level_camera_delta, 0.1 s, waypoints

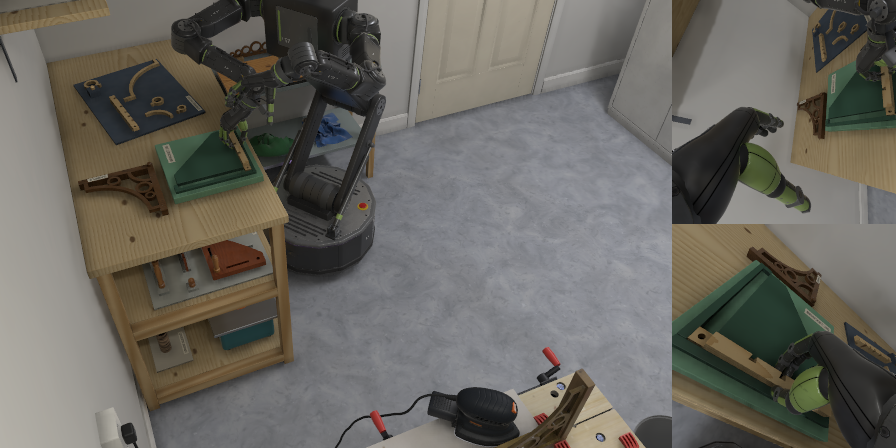R -325 1316 1697, 1 100 1, -93 1 -37, 16, tips 15 31 124, 24 62 125, 6 63 125, -10 43 56, -22 42 51. L -223 1010 1439, -32 91 -28, 85 14 -51, 96, tips 15 12 123, 21 -106 124, 4 -106 125, -13 -107 122, -28 -104 102. Base. Camera 1370, 0 71 71, 100 0 0

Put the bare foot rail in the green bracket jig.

R500501500500499501506t500496500i500504500m501504500r500499500l501499501 L500500500501500500500 B500500500
